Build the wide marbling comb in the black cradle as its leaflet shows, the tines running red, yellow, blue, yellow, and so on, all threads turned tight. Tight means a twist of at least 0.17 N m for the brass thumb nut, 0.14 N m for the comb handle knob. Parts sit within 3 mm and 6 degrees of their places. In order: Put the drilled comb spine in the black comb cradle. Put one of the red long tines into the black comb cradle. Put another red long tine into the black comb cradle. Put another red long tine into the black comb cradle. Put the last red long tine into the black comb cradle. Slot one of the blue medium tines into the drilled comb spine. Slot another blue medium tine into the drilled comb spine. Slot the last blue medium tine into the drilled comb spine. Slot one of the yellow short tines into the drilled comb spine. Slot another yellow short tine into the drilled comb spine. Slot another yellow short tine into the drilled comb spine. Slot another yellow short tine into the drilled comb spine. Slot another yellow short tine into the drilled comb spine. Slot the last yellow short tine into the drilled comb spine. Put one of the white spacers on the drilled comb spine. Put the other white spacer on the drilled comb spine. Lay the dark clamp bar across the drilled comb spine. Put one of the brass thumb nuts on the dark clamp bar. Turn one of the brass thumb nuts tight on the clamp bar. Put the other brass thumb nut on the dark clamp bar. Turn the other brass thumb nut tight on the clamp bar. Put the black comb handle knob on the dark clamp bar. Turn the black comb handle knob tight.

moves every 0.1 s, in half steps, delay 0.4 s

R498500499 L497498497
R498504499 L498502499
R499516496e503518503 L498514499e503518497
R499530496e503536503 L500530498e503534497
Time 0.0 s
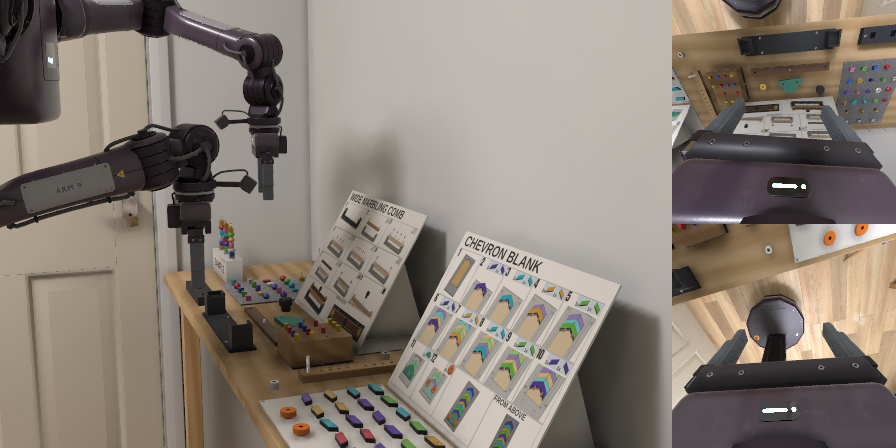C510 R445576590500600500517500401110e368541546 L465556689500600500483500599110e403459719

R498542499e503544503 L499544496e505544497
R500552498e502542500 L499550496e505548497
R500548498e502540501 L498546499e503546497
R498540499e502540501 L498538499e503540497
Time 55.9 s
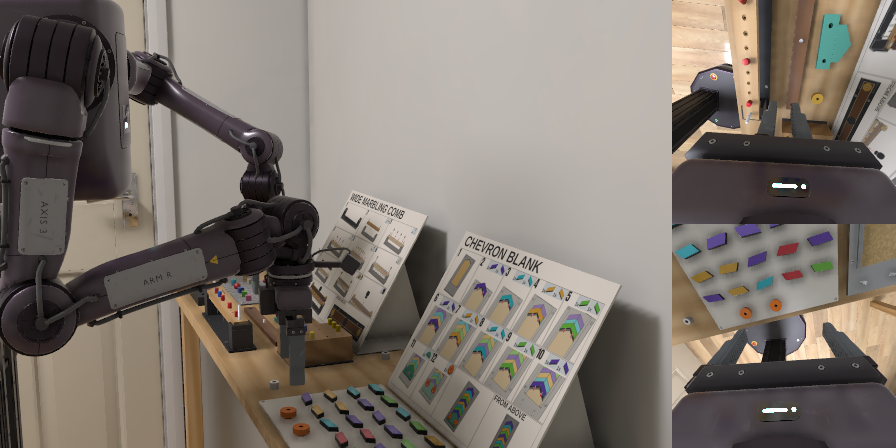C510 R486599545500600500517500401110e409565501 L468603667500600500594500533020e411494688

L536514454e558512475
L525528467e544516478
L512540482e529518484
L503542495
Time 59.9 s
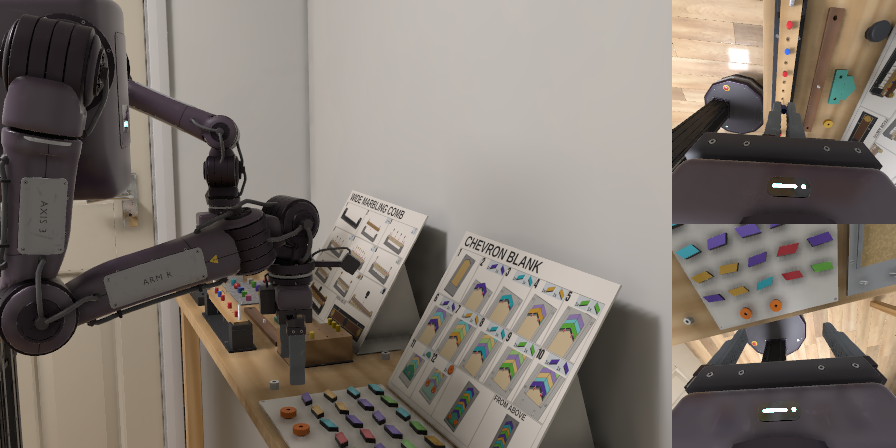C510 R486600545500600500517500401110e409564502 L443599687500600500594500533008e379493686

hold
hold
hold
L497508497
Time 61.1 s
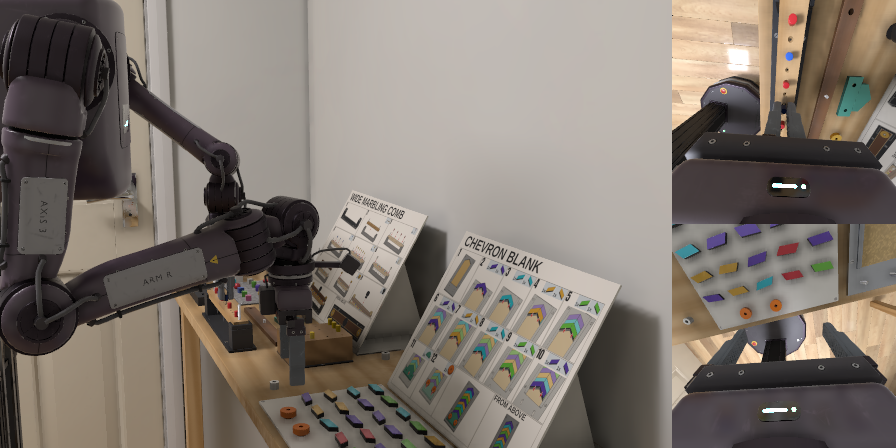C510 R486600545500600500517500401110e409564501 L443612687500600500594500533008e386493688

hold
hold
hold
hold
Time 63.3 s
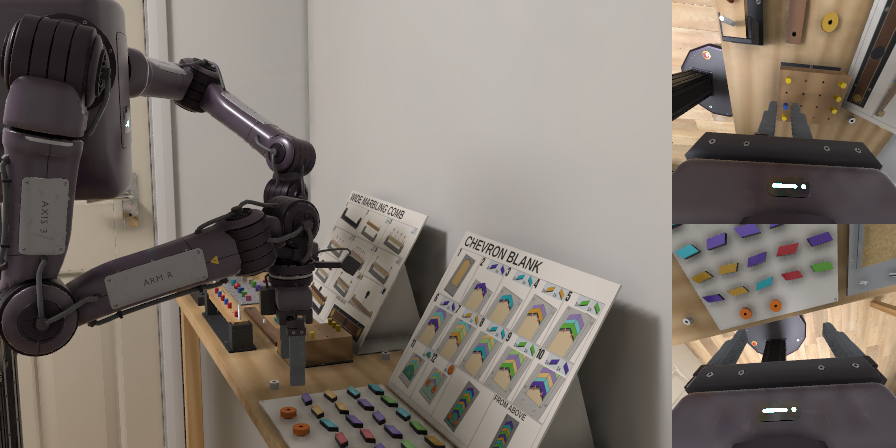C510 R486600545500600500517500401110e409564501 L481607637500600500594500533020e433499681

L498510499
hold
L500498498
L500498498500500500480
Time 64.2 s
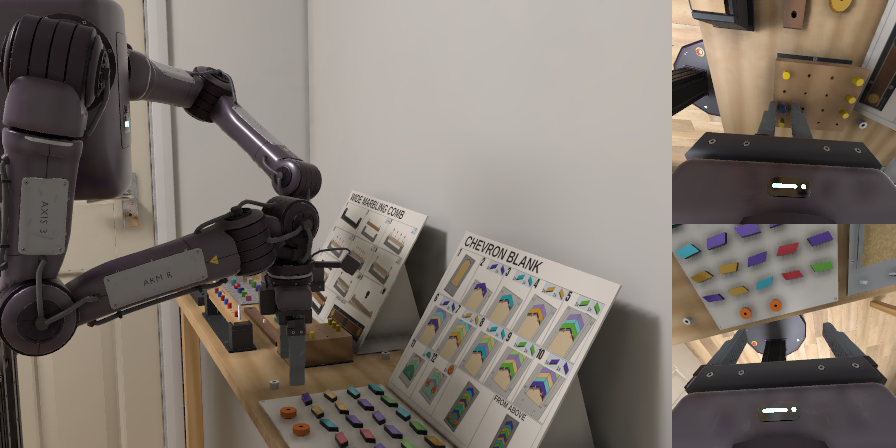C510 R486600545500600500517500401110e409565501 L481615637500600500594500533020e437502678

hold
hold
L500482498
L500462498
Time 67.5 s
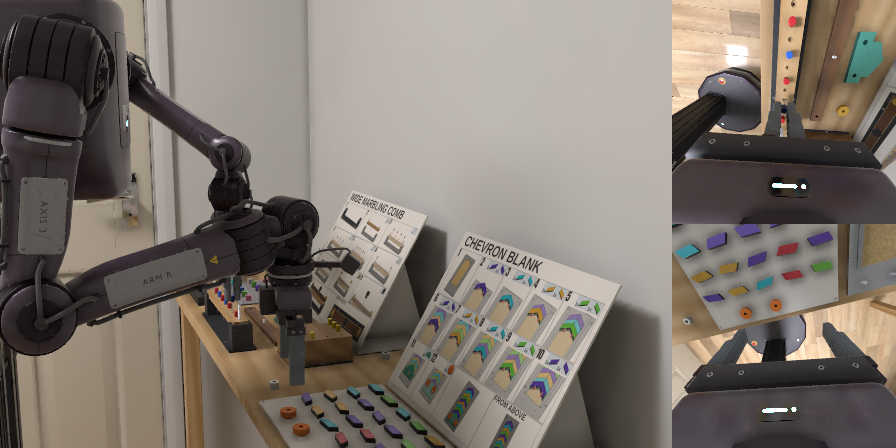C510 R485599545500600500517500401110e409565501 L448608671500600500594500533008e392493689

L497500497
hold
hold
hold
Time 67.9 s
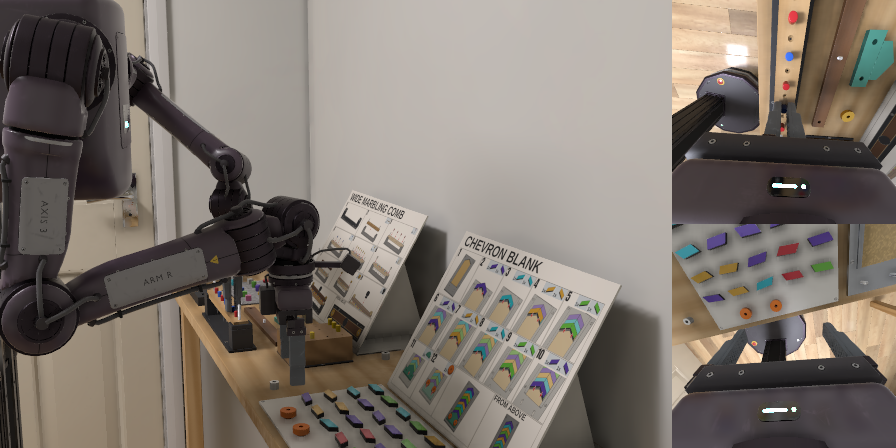C510 R486599545500600500517500401110e409565501 L448612671500600500594500533008e394494689

L500482498
L503464495
L524456480
L547458459
L569474445e582502504
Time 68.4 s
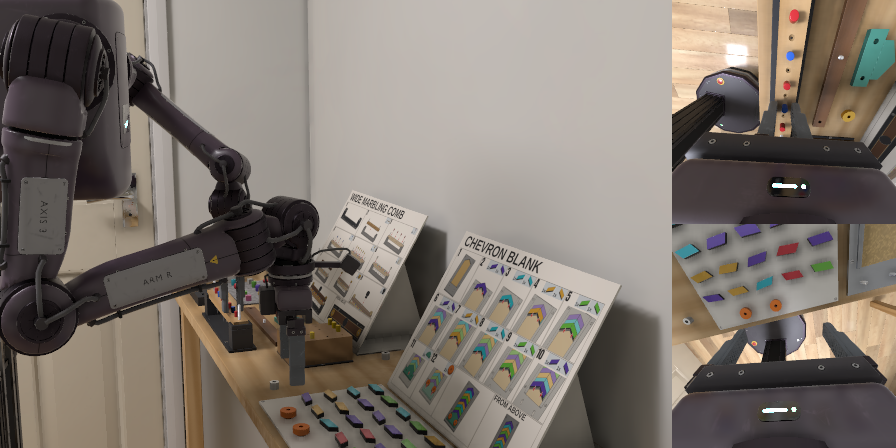C510 R486600545500600500517500401110e409565501 L448611670500600499594500533020e393494689

L581490438
L581496438
L571502439
L556512453
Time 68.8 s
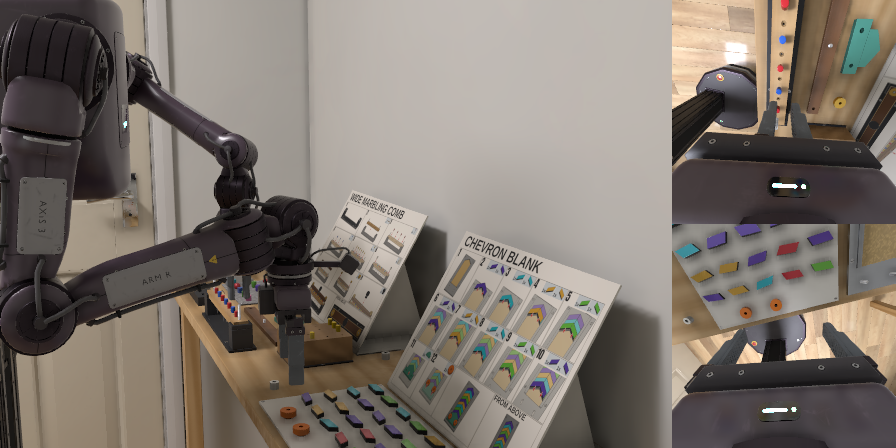C510 R485599545500600500517500401110e409565501 L455603664501600499594500533020e401494689

L539524465
L520538481
L506544492
L500536498
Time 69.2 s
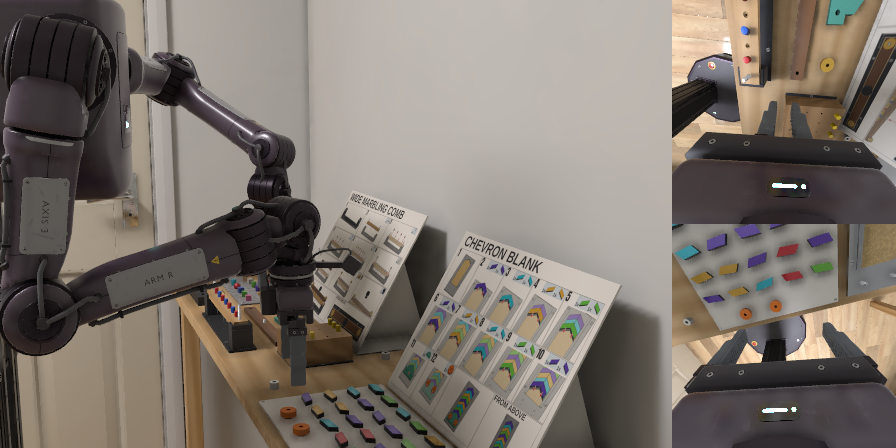C510 R486600545500600500517500401110e409564501 L473603651500600500594500533020e422495686

L500522498
L498510499
hold
hold
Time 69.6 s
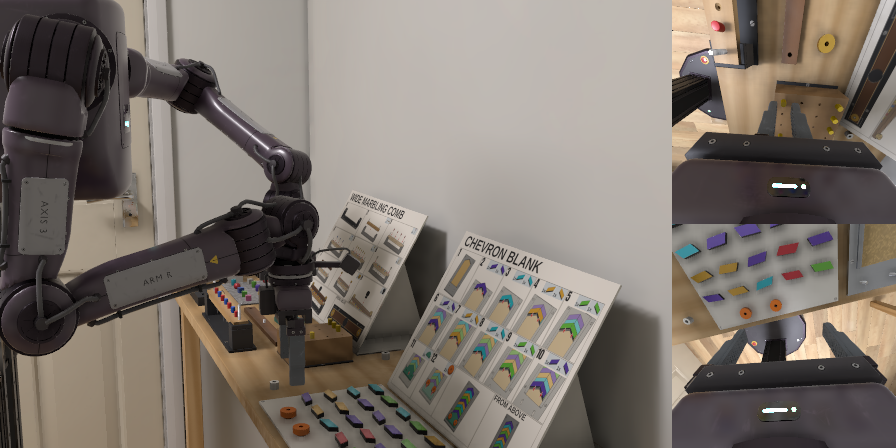C510 R485600545500600500517500401110e409564501 L477612648500600500594500533020e428500683

L500498498502500500480
hold
hold
hold
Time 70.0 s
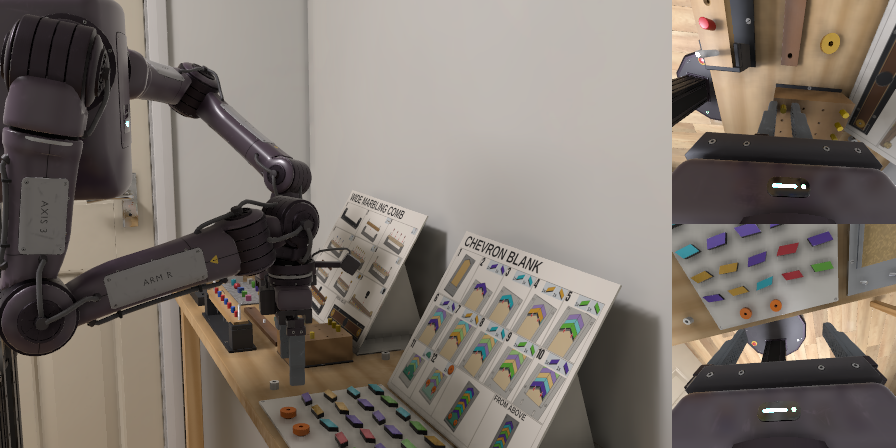C510 R486600545500600500517500401110e409564501 L477615648500600500594500533020e428500683

hold
hold
hold
hold
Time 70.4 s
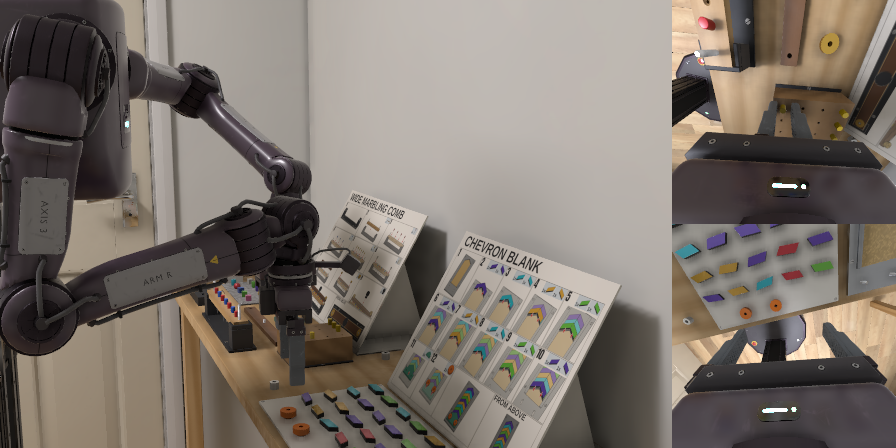C510 R486600545500600500517500401110e409564501 L477615648500600500594500533019e429500683

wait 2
L500482498
L500462498e493480506
L500436498e486468510
L497418503
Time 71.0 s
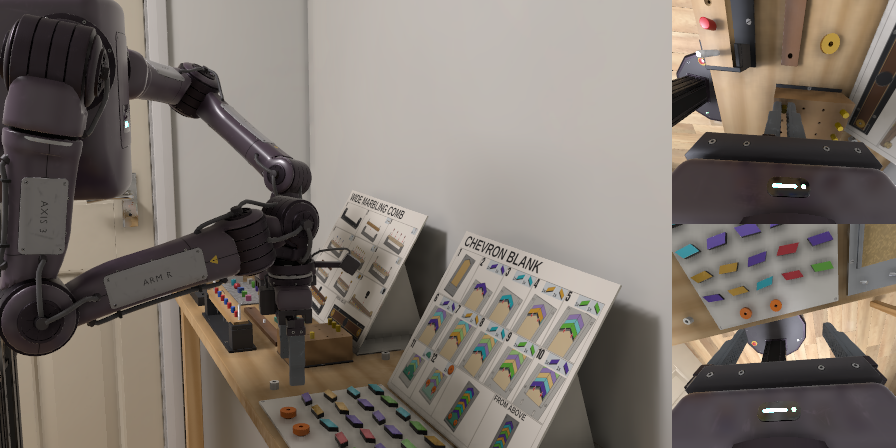C510 R485600545500600500517500401110e409564501 L477615648500600500594500533008e429500683

L473436532
L448464563
L436484580
L435492585
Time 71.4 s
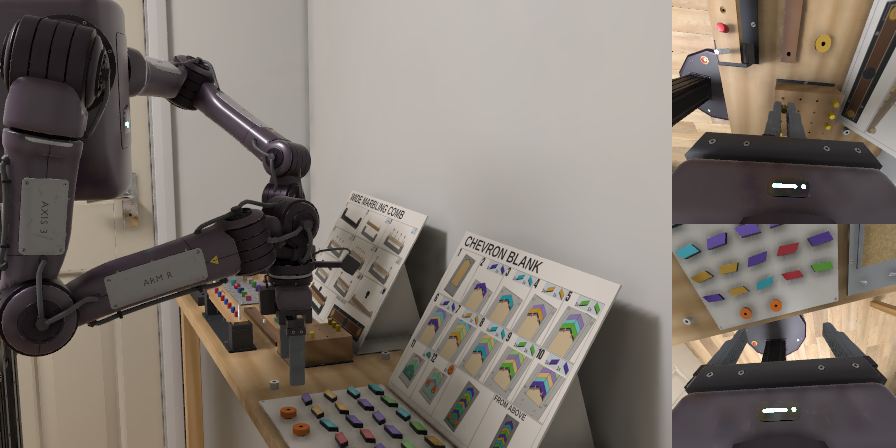C510 R486600545500600500517500401110e409565501 L477600649501600500594499533008e424495685

L437494584
L438494582
L438496580
L438496582
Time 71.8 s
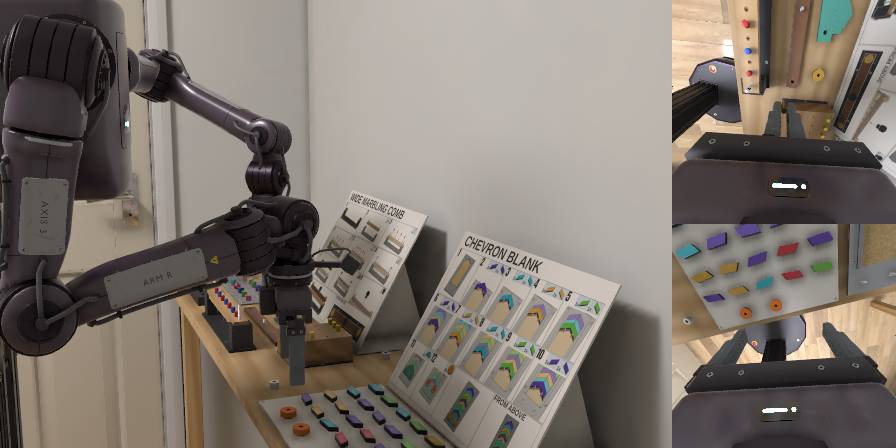C510 R485599545500600500517500401110e409565501 L463597668501600500594499533008e404493689

L436494582
L438494580e449504484
L446494572500500500500e460506488
L454496561
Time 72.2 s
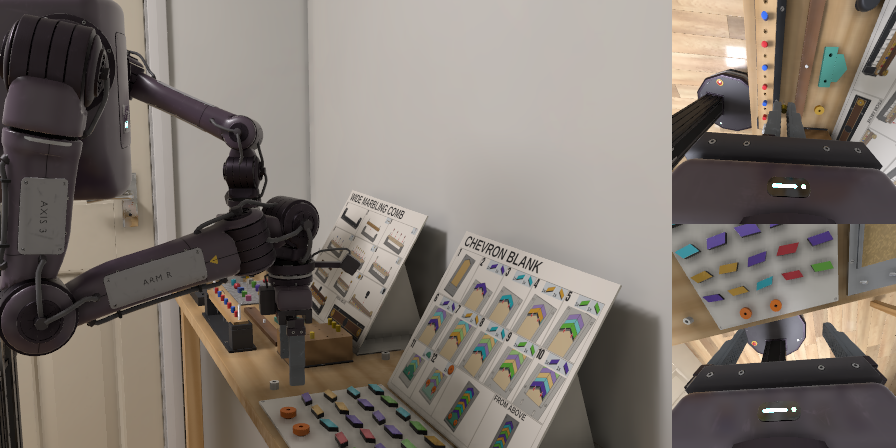C510 R486600545500600500517500401110e409565501 L452596684500600500594500533008e386492688

L464502546
L475508531
L484518519
L490526509
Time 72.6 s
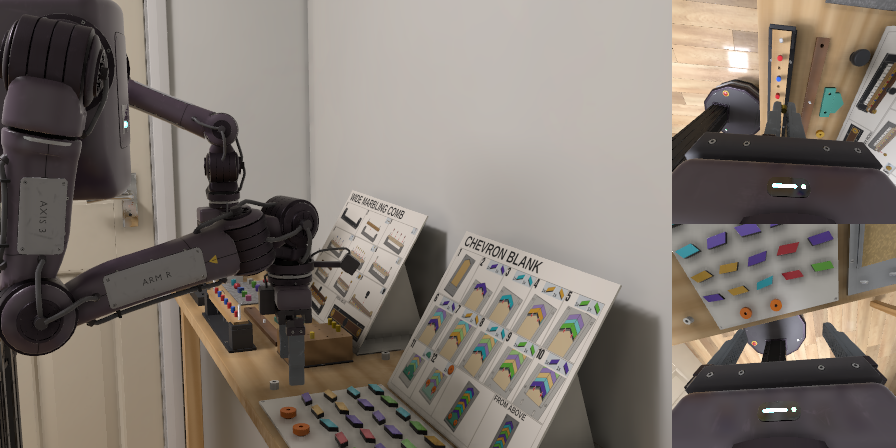C510 R485599545500600500517500401110e409564502 L439595702500600500594500533008e375492685

L495530503
L498530500
L500524498
L500518498
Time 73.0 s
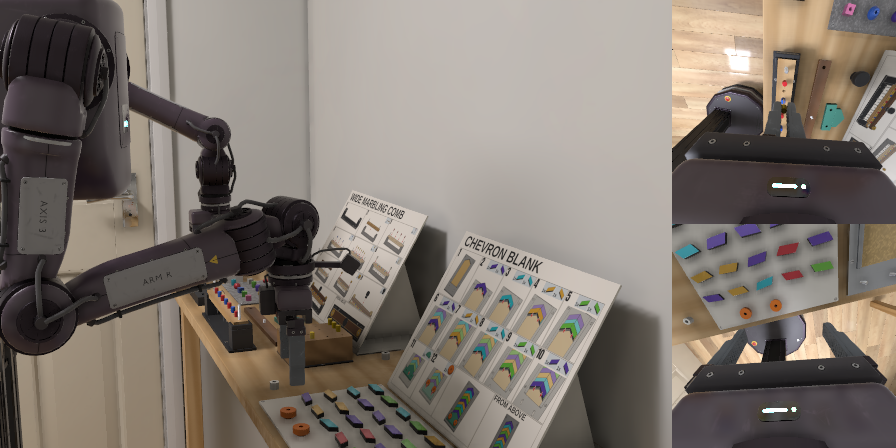C510 R486600545500600500517500401110e409565502 L436600707500600500594500533008e376492685

hold
L497500497
hold
hold
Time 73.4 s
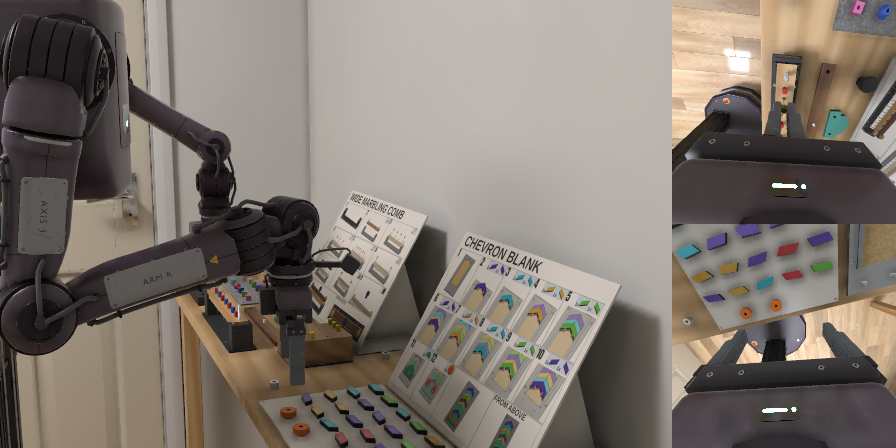C510 R486600545500600500517500401110e409564502 L436606707500600500594500533008e379492686

L499512496
L499526496
L500526498
L498520499500500500511
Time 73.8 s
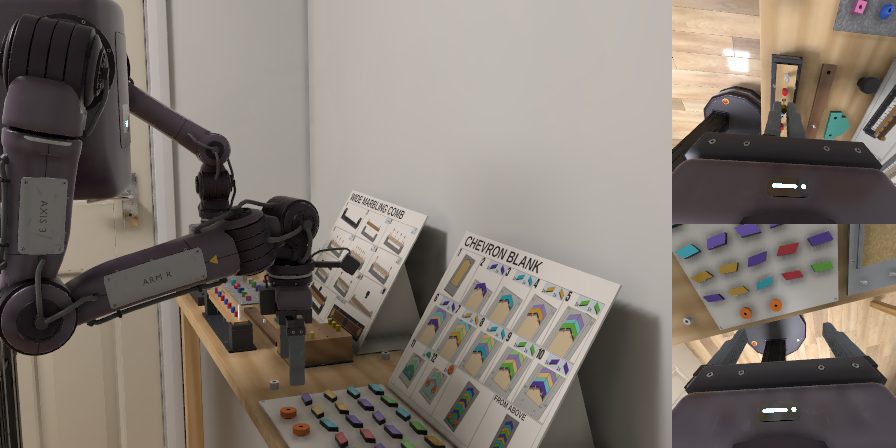C510 R485599545500600500517500401110e409564501 L436606707500600500594500533008e379492686

L498510499
hold
hold
hold
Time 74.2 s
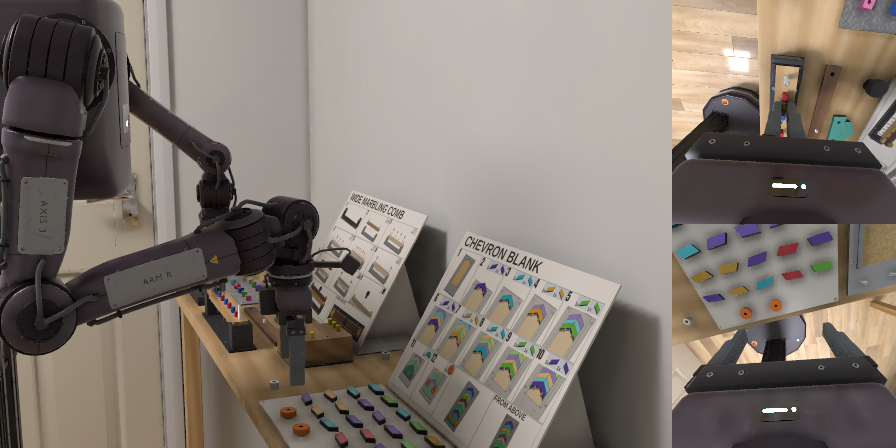C510 R486600545500600500517500401110e409564501 L436612707500600500594500533008e383492687

hold
hold
hold
L499482496
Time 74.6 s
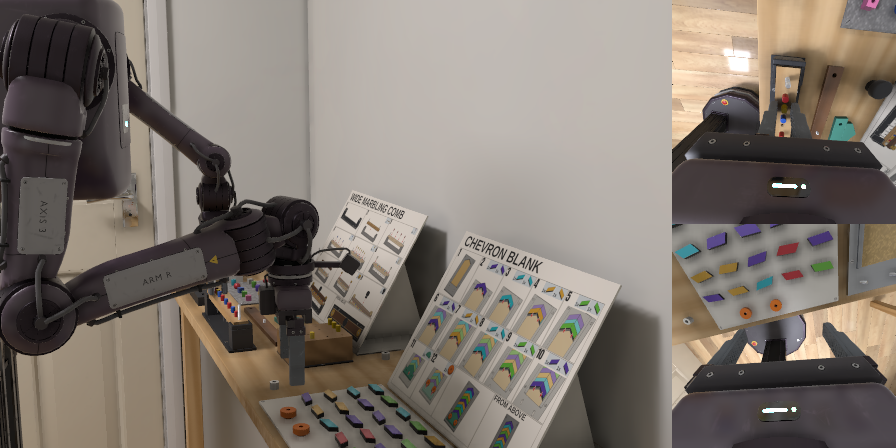C510 R486600545500600500517500401110e409564501 L436612707500600500594500533019e383492687

L502466493
L521456478
L543456460
L563472447
L577490437
L580498432
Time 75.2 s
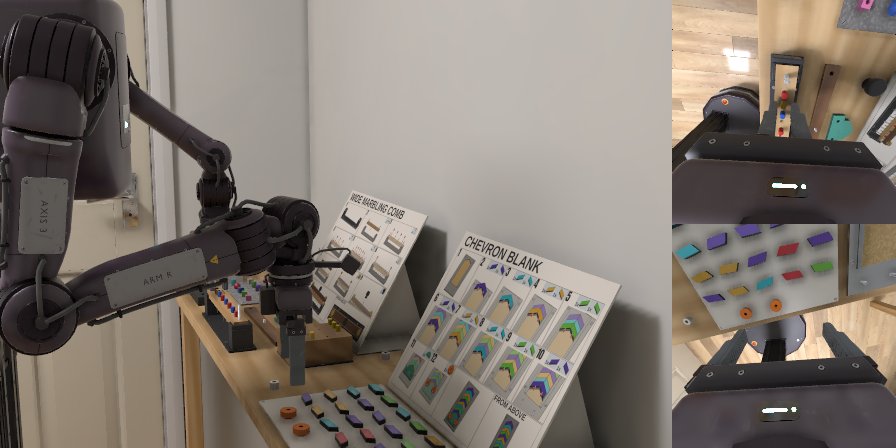C510 R485599545500600500517500401110e409564501 L438606705500600500594500533019e381492687

L578498433
L578498433
L578498433
L578498433e589504494
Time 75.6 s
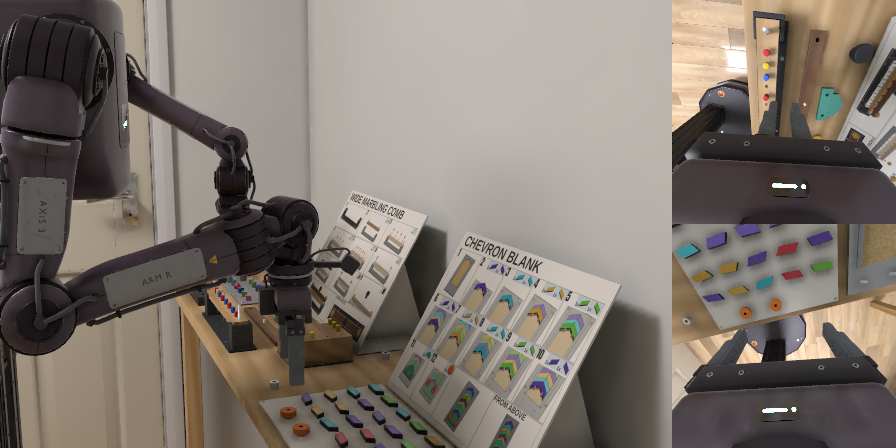C510 R486600545500600500517500401110e409565502 L454603692500600500594500533019e392493689

L580498432e590502487
L582496434e592502481
L578498435
L573498438
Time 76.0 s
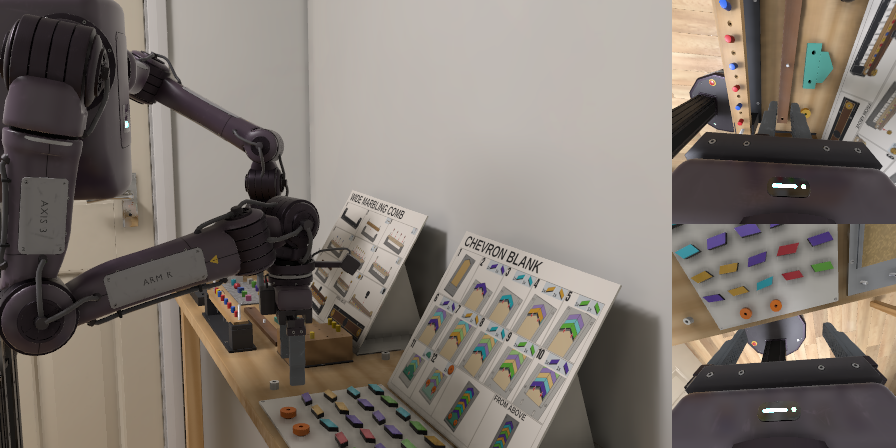C510 R485600545500600500517500401110e409565501 L472603677500600500594500533019e410494688

L564500442
L550510454
L533526469
L516538483
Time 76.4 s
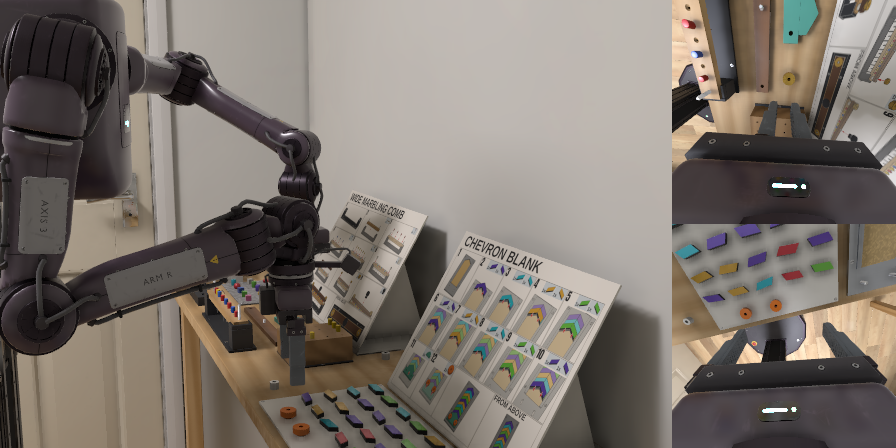C510 R486600545500600500517500401110e409564501 L490603663500600500594500533019e429495683

L505544495
L500536498
L498522499
L498508499
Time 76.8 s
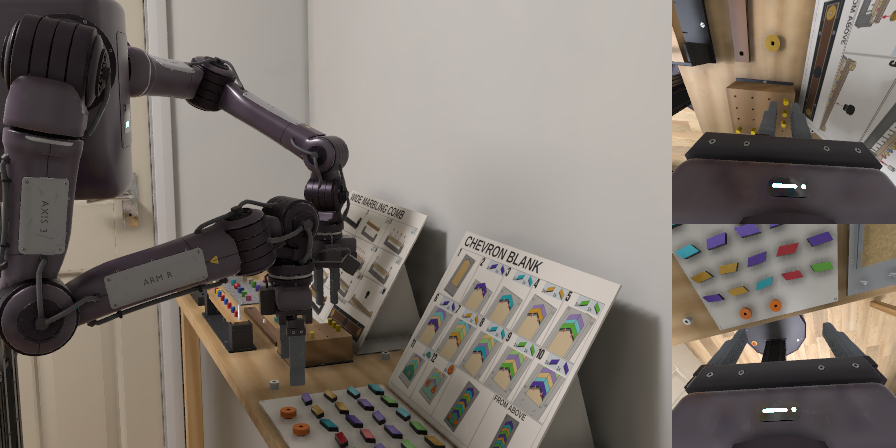C510 R486600545500600500517500401110e409564501 L498607656500600500594500533019e439499677

hold
hold
L500498498502500500481
hold
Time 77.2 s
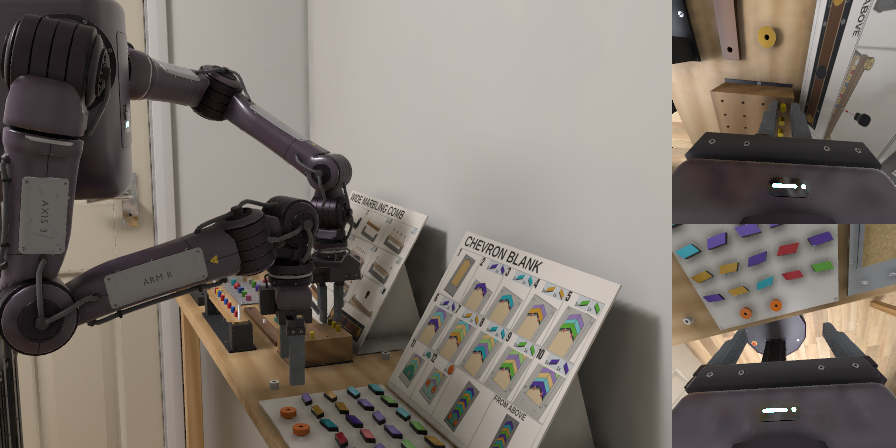C510 R486600545500600500517500401110e409564501 L498615656500600500594500533019e441502676

hold
hold
hold
hold
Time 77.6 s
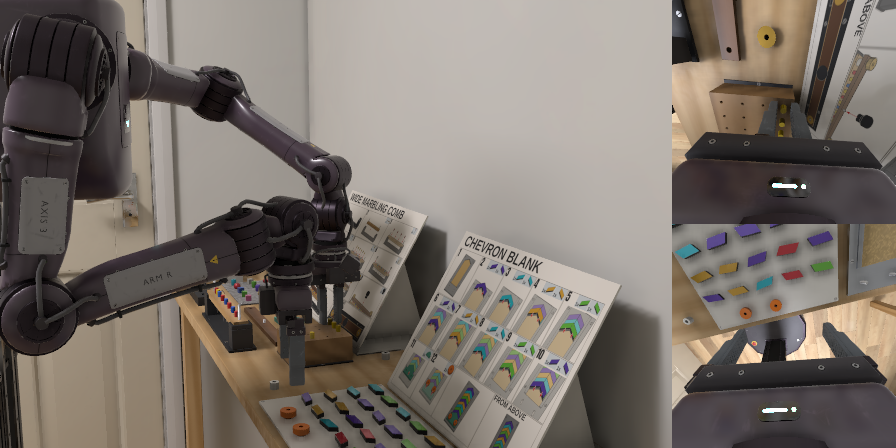C510 R486600545500600500517500401110e409564501 L498615656500600500594500533019e441502676

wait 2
L500482498e500488502
L500462498e497478505
L499432496e488468511
L494416500
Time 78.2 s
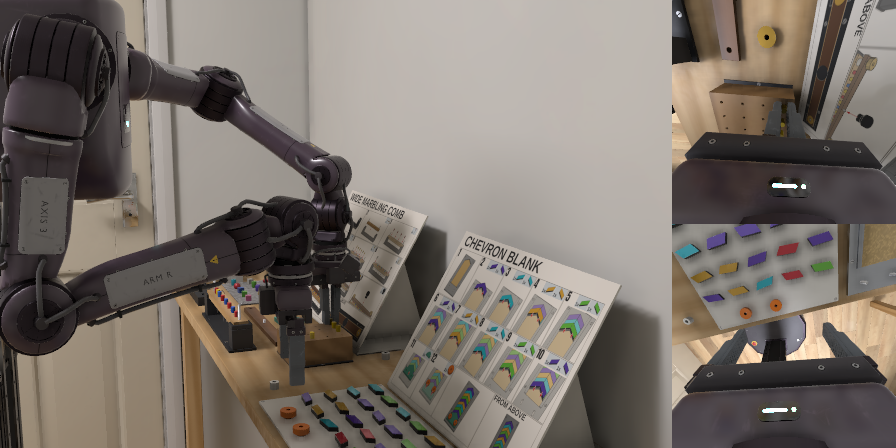C510 R486600545500600500517500401110e409564501 L498615656500600500594500533008e441502676

L460436522
L429466547
L412486560498500500500
L410492560
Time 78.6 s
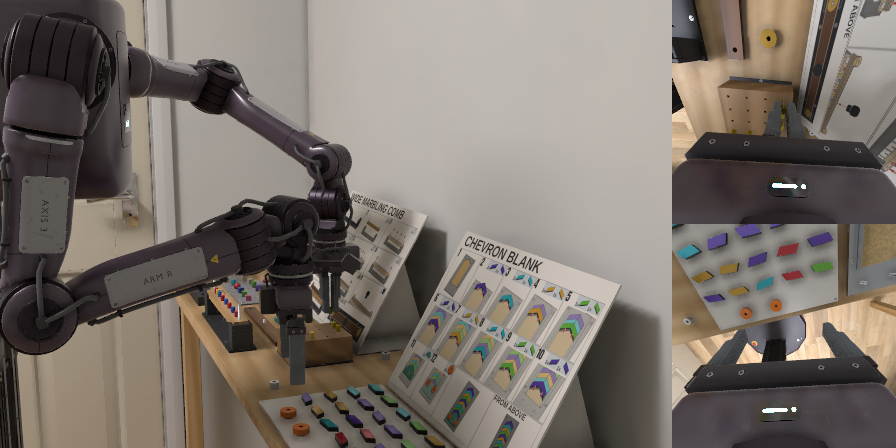C510 R486600545500600500517500401110e409565501 L498602656501600501594499533008e437495679

L410494560
L413494557
L413494557
L412496560
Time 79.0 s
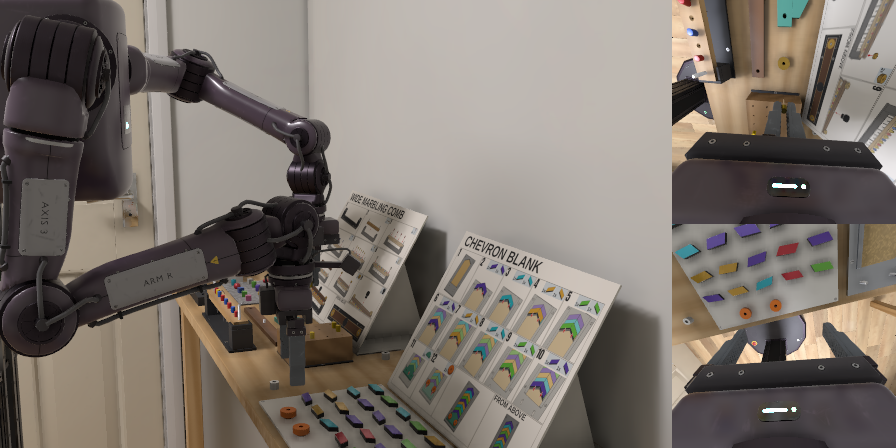C510 R485599545500600500517500401110e409565501 L481597668501600500594500533008e418493687

L412496560
L413494557
L422494551
L431496544
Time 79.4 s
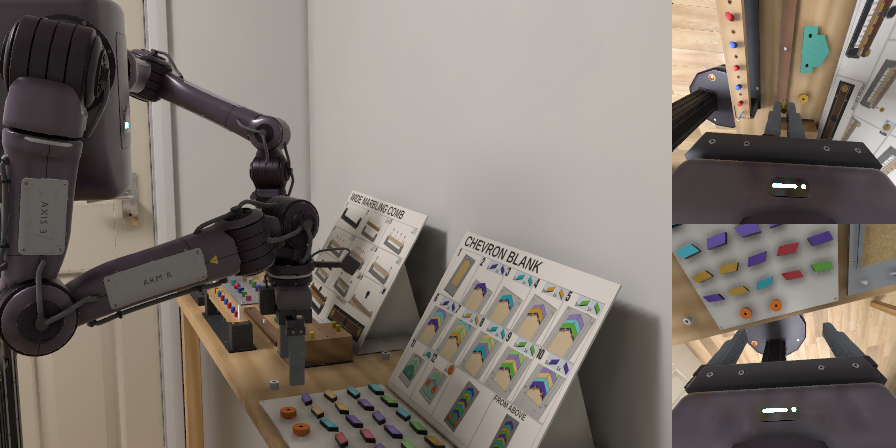C510 R486600545500600500517500401110e409565501 L464596680501600500594500533008e396492689

L449502534e464504487
L465508523e480506493
L479518514e493502498
L485526508
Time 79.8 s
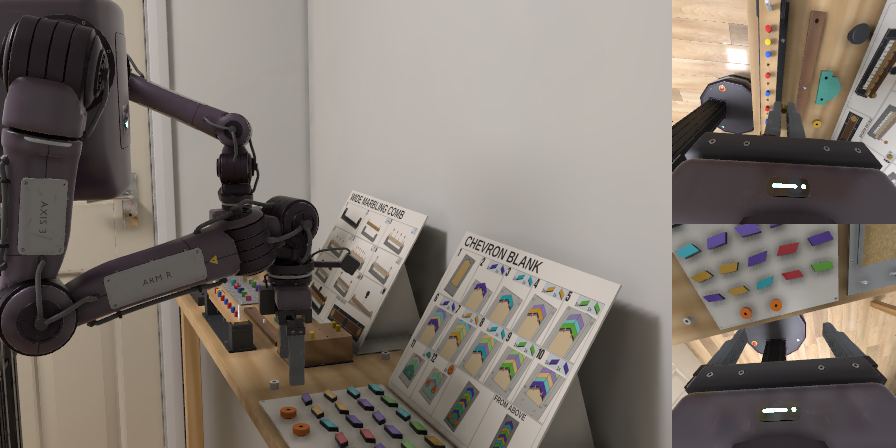C510 R485599545500600500517500401110e409565502 L444595694500600500594500533008e379492686

L492530502
L498530499
L500526498
L498518499
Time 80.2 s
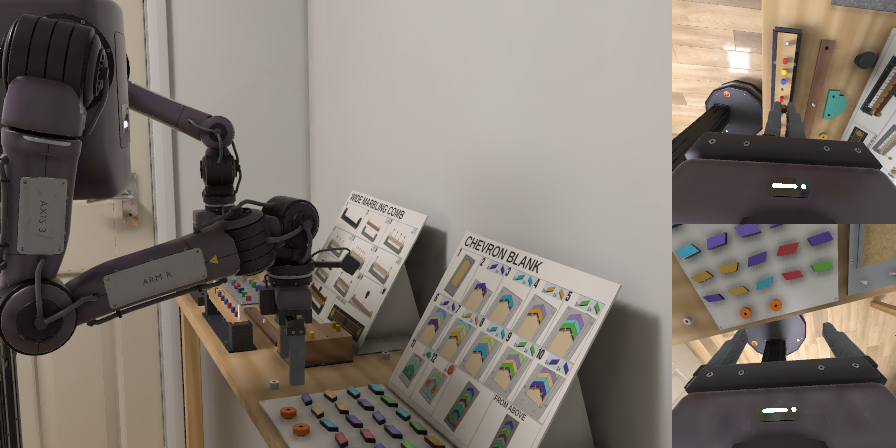C510 R486600545500600500517500401110e409565502 L439599698500600500594500533008e376493685

L497508497
L499502496
hold
hold
